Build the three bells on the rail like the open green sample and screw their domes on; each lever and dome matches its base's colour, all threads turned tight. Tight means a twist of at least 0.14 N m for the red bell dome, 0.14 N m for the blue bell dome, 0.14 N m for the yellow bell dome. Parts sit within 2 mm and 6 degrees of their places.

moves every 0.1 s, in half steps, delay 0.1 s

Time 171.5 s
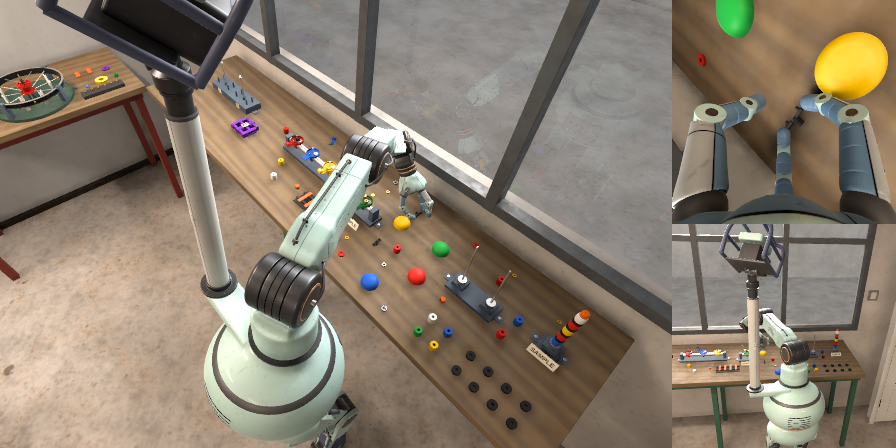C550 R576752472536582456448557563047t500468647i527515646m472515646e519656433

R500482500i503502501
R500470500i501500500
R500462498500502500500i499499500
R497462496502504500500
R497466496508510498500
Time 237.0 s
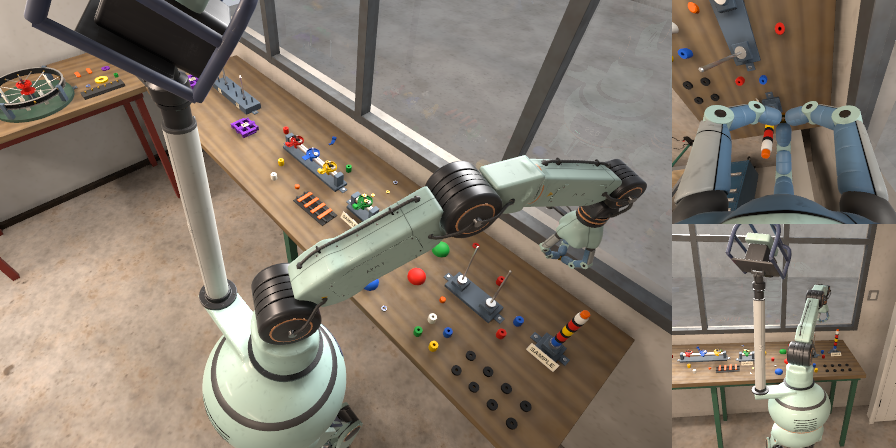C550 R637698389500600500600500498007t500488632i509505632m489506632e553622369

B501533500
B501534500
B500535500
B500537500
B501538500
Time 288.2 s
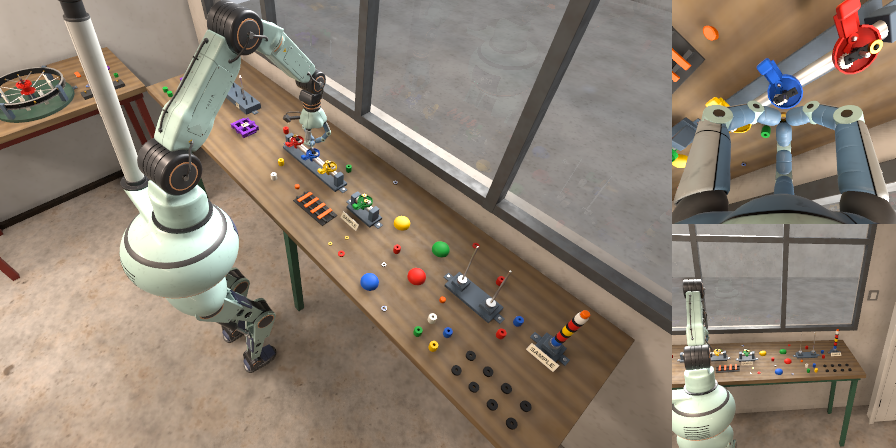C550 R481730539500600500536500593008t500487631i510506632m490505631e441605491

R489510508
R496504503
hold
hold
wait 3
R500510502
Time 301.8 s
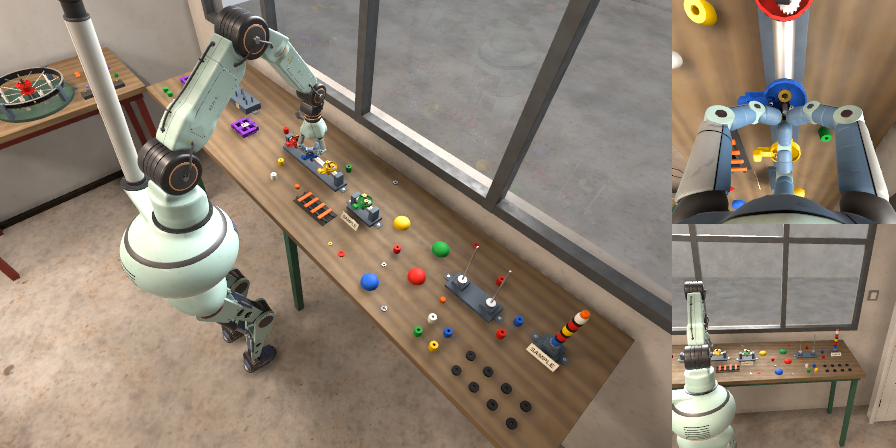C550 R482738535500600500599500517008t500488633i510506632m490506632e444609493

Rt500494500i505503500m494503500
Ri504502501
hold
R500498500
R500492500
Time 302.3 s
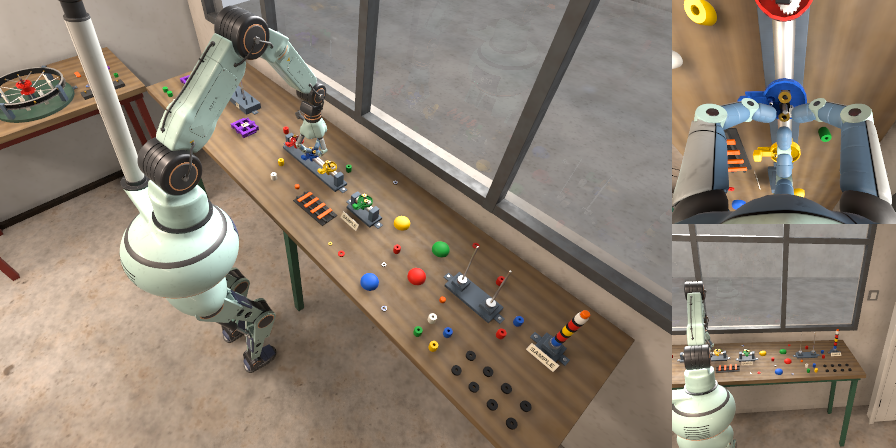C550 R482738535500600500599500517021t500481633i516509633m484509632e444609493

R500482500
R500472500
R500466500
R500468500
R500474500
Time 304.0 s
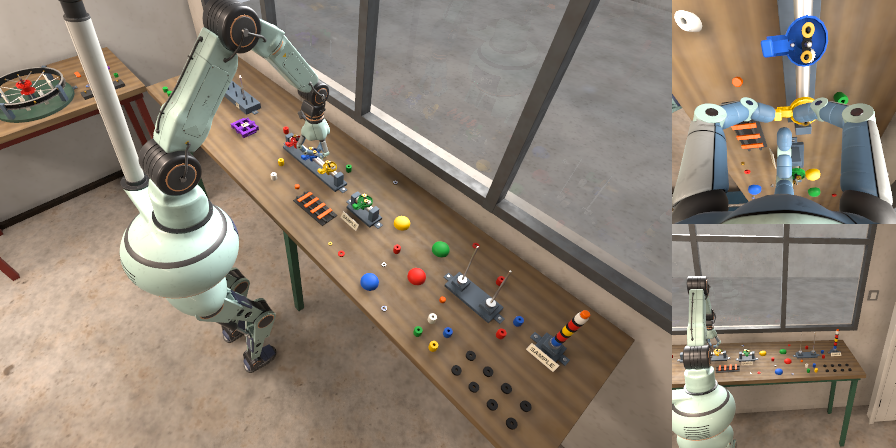C550 R485728517500600501600500506023t500481632i517510633m483510632e442598480

R519516378498532500500
R521522378500532500500
R522526380500530500500
R520530380498532500500
R520532382498532500500
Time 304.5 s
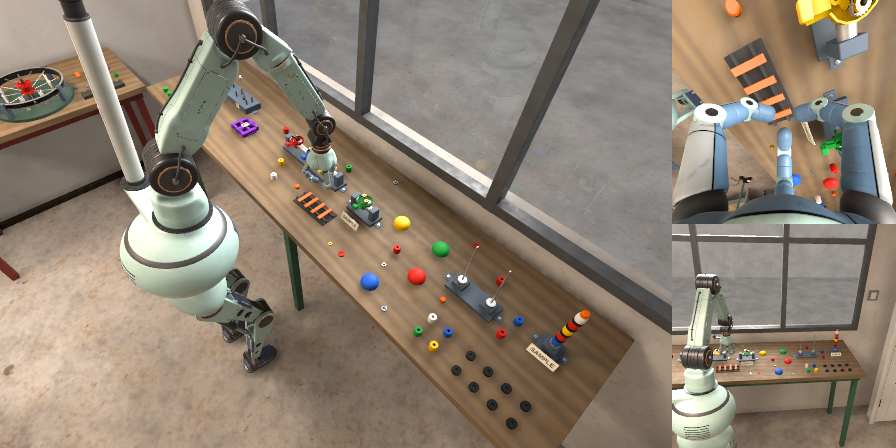C550 R491732484500600501597500478023t500481632i517510633m483510632e447596467

R520532382498530500500
R518534382498530500500
R518534391498524498500
R515530408498518498500
R511520433
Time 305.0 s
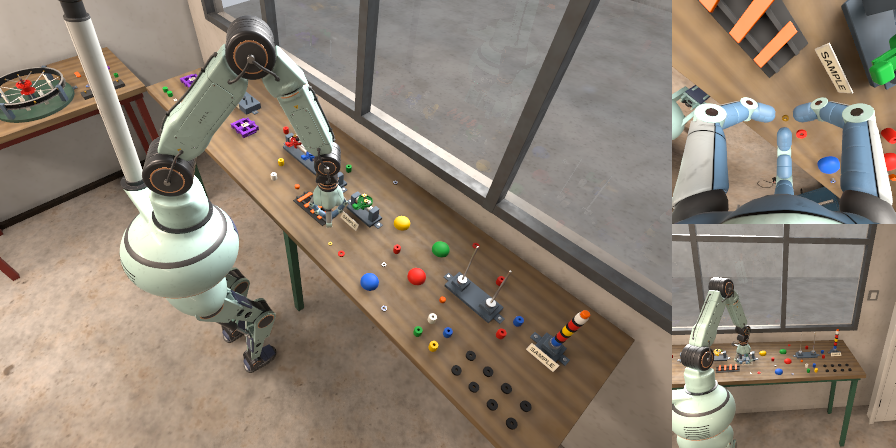C550 R496741453500600501588501452023t500481632i517510633m483510632e457600453

R508512456498504500500
R504506479
hold
hold
hold
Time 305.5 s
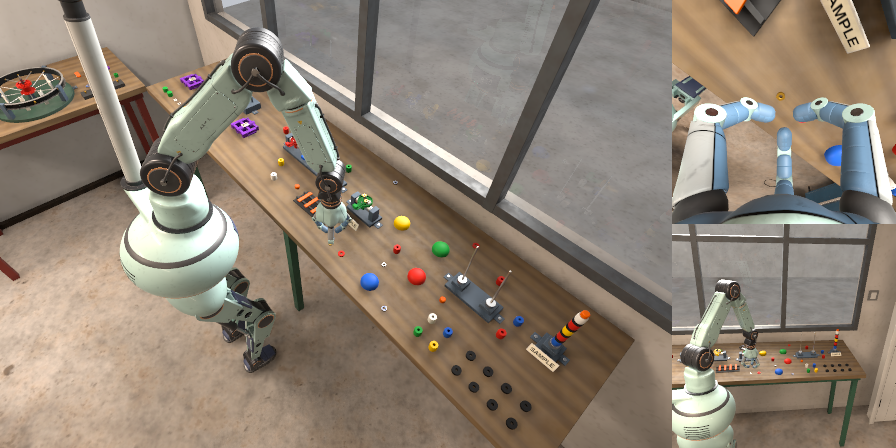C550 R497744442500600500585500448023t500481632i517510633m483510632e461602447

hold
hold
hold
R498518500
R494538499
R494552499
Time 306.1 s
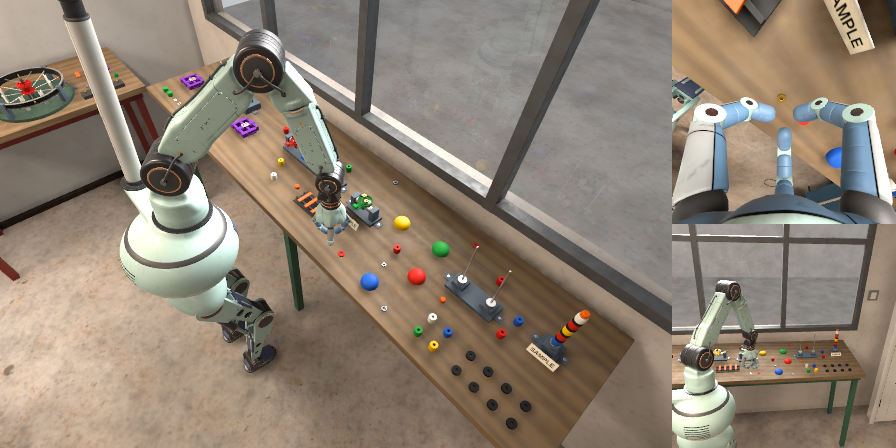C550 R497746442500600500585500448023t500481632i517510633m483510632e461603447

R496556499
R498546500
R500528500
R500512500
hold
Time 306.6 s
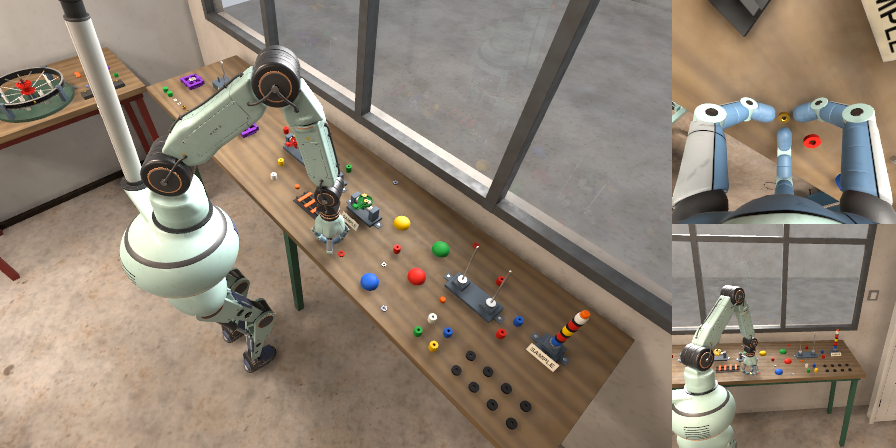C550 R496757442500600500585500448023t500481632i517510632m483510632e469612448

hold
Rt500505501i496498501m503497501
Ri496498500
Rm504497500
Rt500504500i496497500m504498500
Rt500504500i496497500m504498500
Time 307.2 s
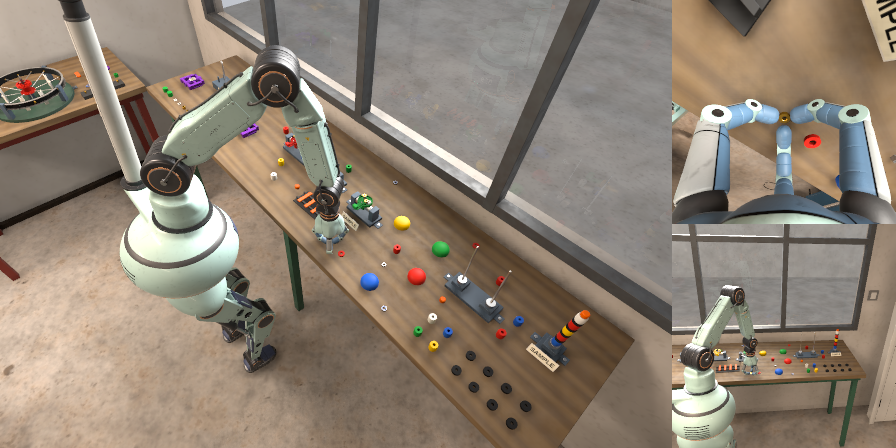C550 R496757442500600500585500448014t500486632i513508632m486508632e469612447

Rm504498500
Ri498499500m504498500
Rt500498500i501500500m502499500
Rt500501499i497498498m502499498
Rt500502498i496498497
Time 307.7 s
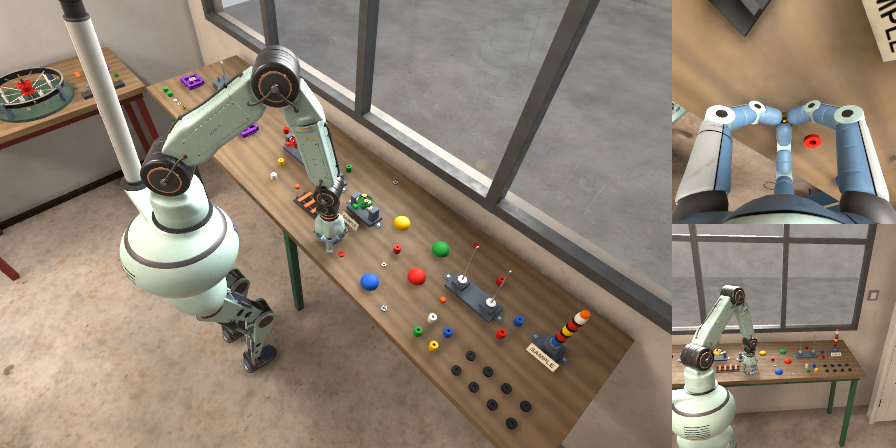C550 R496757442500600500585500448009t500488632i511506633m490506633e469612447

R500500502m502499498
R500492500
R500482500i497498499
R500472500
R500470500
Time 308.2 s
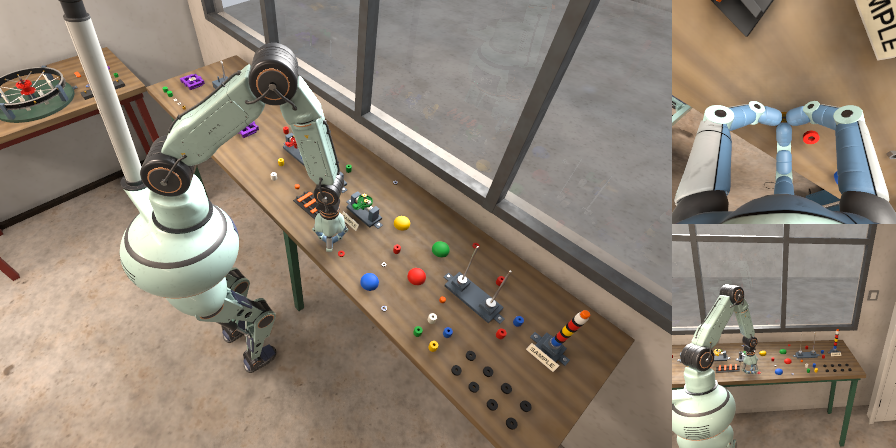C550 R496754442500600500585500448007t500488632i510506632m490506632e467609447

R500472500
R498480500
hold
hold
hold
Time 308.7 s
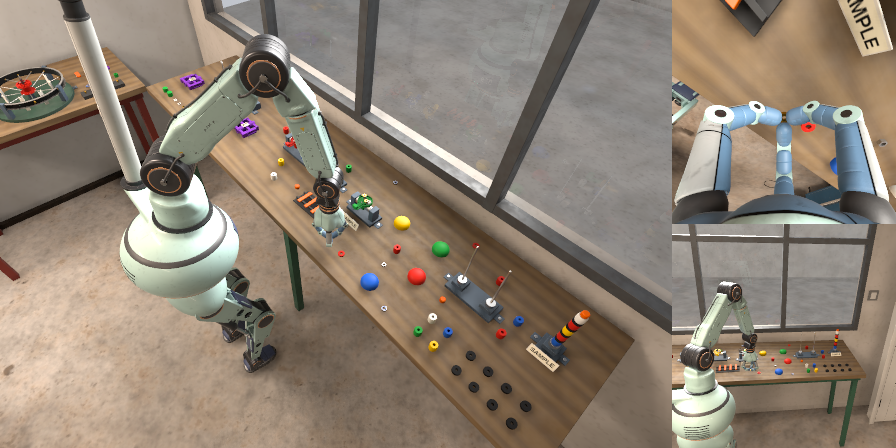C550 R496750442500600500585500448007t500488632i510506632m490506632e464606447

hold
R498492513
R493482528500498500500
R485472552500494500500
R479464573500492500500
R475462594500486500500
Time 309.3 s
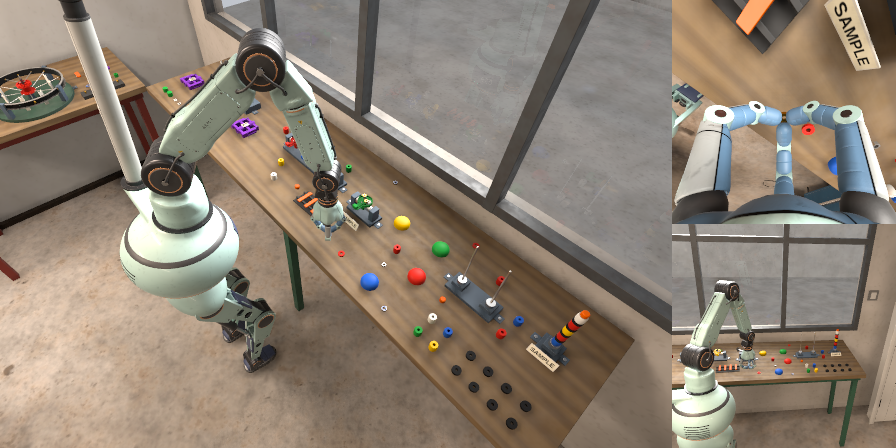C550 R495746448500600500586500449007t500488632i510506632m490506632e461603451

R472462607502478500500
R471462612502476500500
R471462614500476500500i498497497m501498499
R469464614500476502500
R469464614502476502500
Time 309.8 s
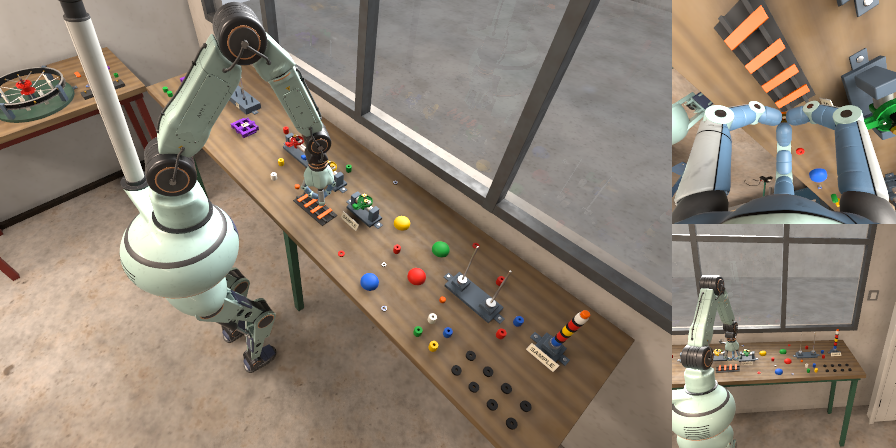C550 R487736476501600499594499466007t500488632i510506632m490506632e448596465

R469470616502474502500
R470478618502474502500
R470484618502476500500t500502499i498499499m502498499
R470488618502476500500
R469492616500476502500
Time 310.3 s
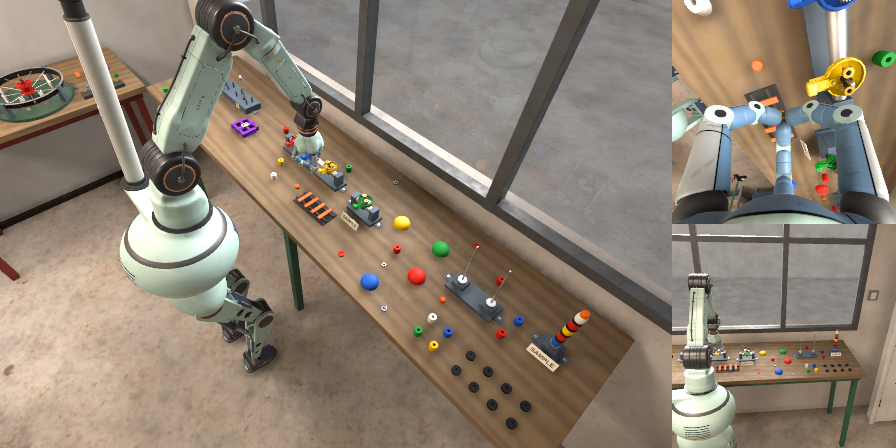C550 R479729508501600500599499489007t500488632i510505631m489505632e439595477

R469498616500476502500
R470502620502476500500
R469506616502478500500t500501500i499500500m502499499
R471508605502482502500t500502499i498500499m502499498
R475510590502488502500m502498498
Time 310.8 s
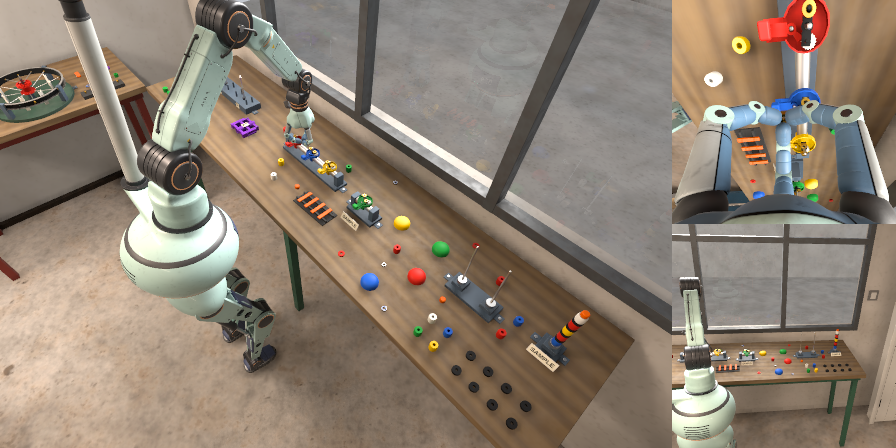C550 R471728539501600499599500511007t500488632i510505632m489505632e435602492

R484512564502494500500t500503499i497499499m503498498
R491514536t500502499i498499499m502498498
R497510515m502498499
R499504504
hold
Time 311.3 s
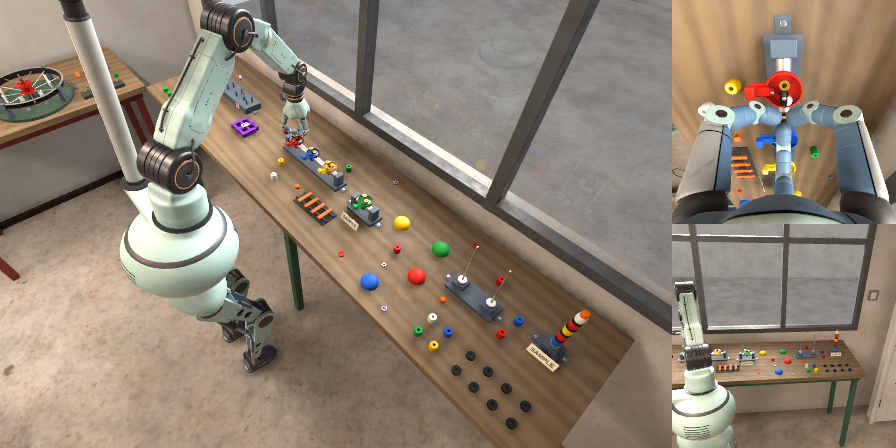C550 R467731555500600500599500517007t500488632i510505632m489505632e434609500

Ri499499499
hold
hold
hold
R500510500
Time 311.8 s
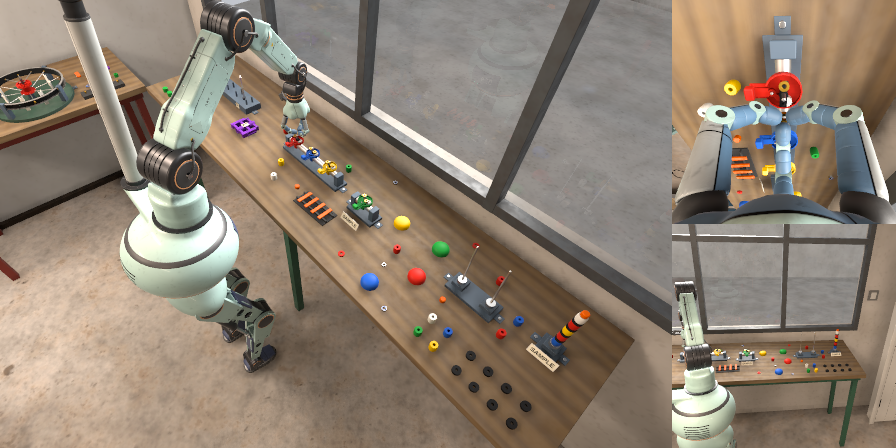C550 R467731555500600500599500517007t500489632i510505632m489505632e434608500

R498520498
R498522498
R500520500
R500520500
R500518500
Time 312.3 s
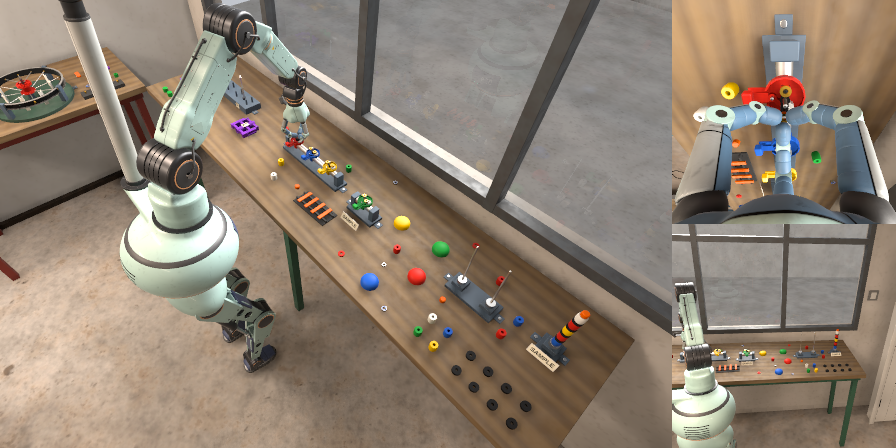C550 R466736554500600500599500517007t500489632i510505632m489505632e435611502

hold
hold
R500500500
hold
Ri499499500m502499499
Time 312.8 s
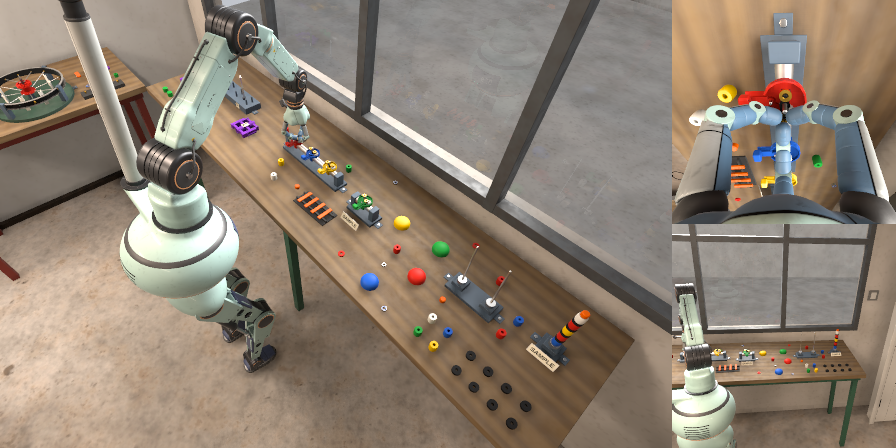C550 R466738554500600500599500517007t500489632i510505632m489505632e435612503

Rt500501500m501500500
Rt500499500i501501500m499501500
Rt500496500i503502500m497502500
Rt500494500i505503500m495503500
Rt500493500i505503500m495503500
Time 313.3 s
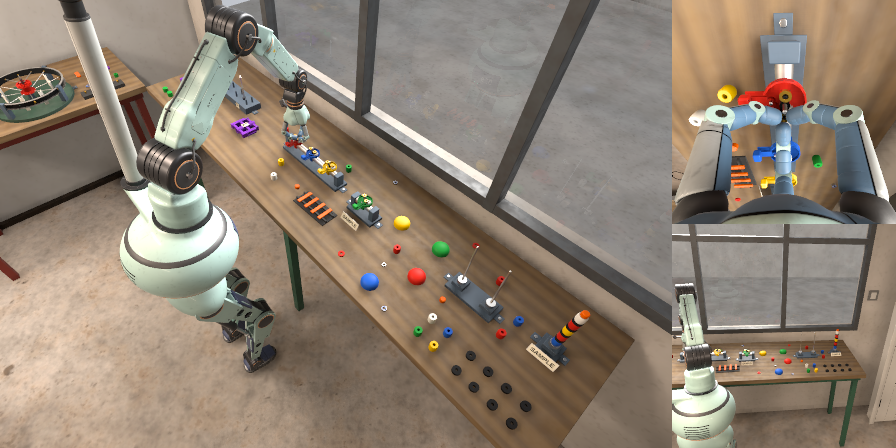C550 R466738554500600500599500517011t500487632i512506632m488506632e435612503

Rm496503500
hold
R500498500i501501500
R500490500
R500478500
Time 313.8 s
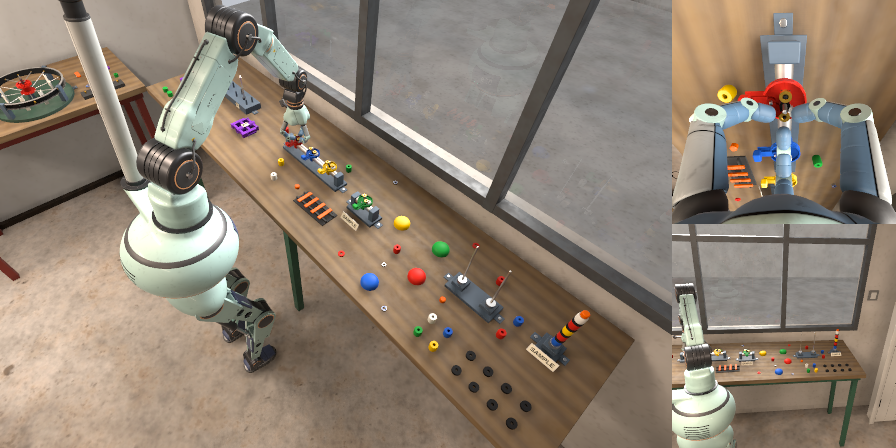C550 R467737554500600500599500517022t500481632i516509632m483509632e435611502

R500464500
R500452500
R500454500
R500464500
R500480500
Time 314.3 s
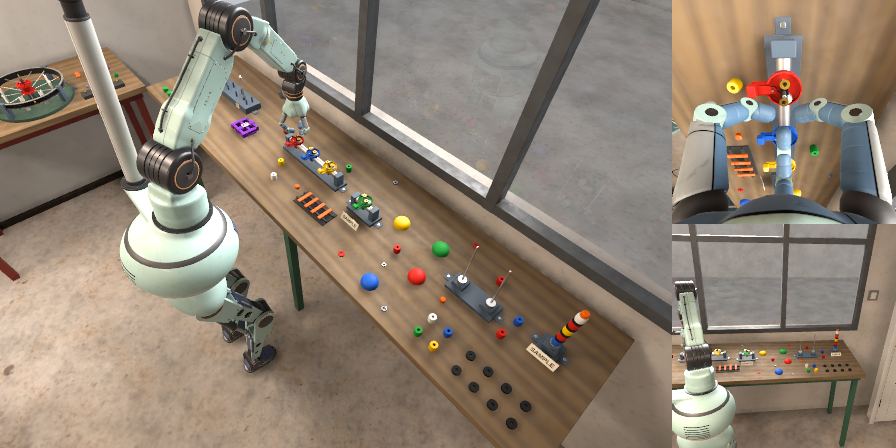C550 R467728554501600500599499517022t500481632i516509632m483509632e433607499

hold
hold
hold
Rt500498502i502502502m498502502
Rt500486510i514508511m487508511
Rt500463517i534519517m467519517
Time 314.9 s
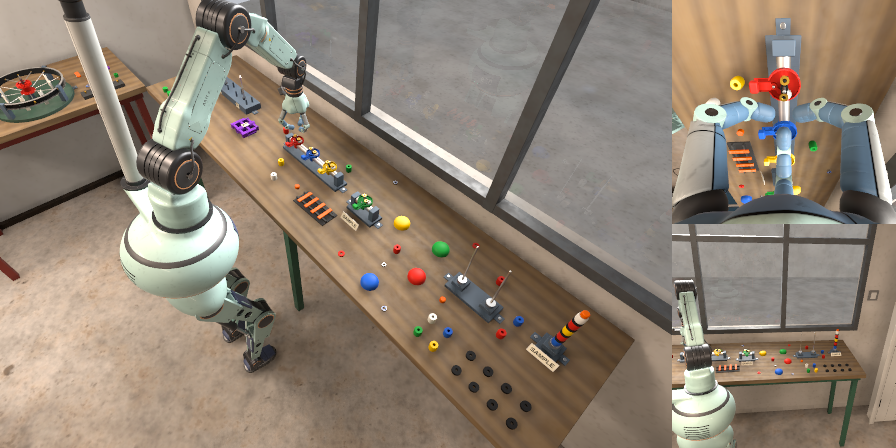C550 R467726554500600500599500517024t500480634i517510633m483510633e433605498

Rt500451513i547527512m453527512
Rt500452504i542524504m457524504
hold
Rt500485497
hold
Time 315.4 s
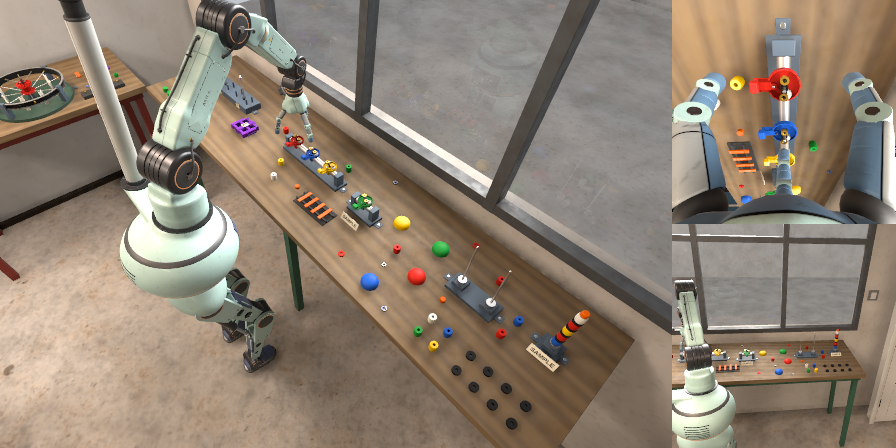C550 R467726554500600500599500517142t500419647i569540647m430540647e433605498

Rm499501499
R502500491t500513500i491495499m510495499
R508500478t500515500
R518498458500496500500t500512500i491495499m509495499
R530496433500490500500t500507499i491495499m509495499
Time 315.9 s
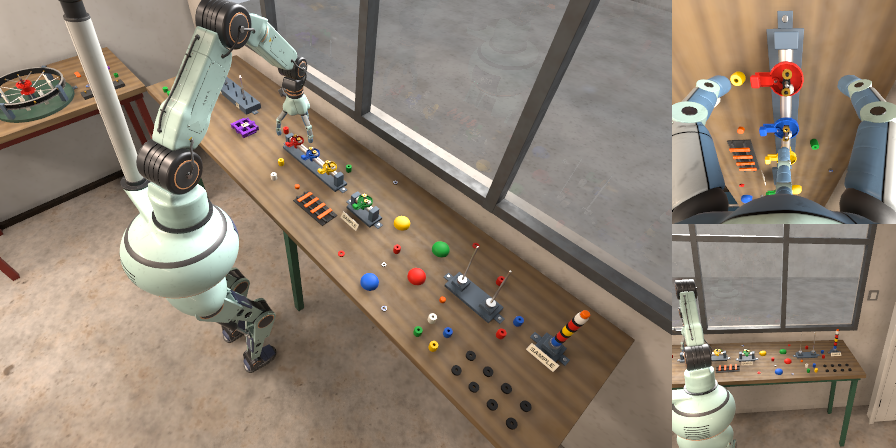C550 R468726551500600500598500517125t500431647i562536647m438536647e433605497

R538496411500482500500t500504500i490494500m510494500
R545496394500470500500t500505500i489494500m511494500
R546494387498462500500t500506500i489494500m511494500
R547494385498456498500t500507500i489494500m511494500
R548496387498454498500t500507500i489494500m511494500
